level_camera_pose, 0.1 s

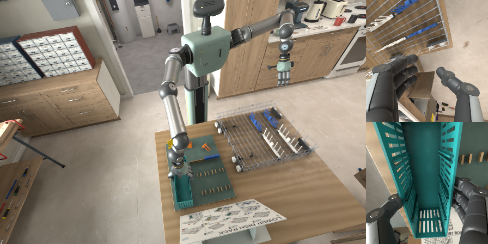R -95 905 376, 1 100 -8, 99 0 13, 79, tips 0 -50 145, 23 47 147, 0 47 147, -23 47 147. L 603 713 931, 13 96 -25, 25 21 94, 35, tips 0 27 145, 23 -26 146, 0 -26 146, -23 -26 147. Base. Camera 1014, -7 75 66, 100 10 0
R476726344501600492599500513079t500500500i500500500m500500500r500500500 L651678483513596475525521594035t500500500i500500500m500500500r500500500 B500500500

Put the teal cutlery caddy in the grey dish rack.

R476716344501600492599500513064t500521498i500485499m500485499r500486499 L651678483513596475525521594036
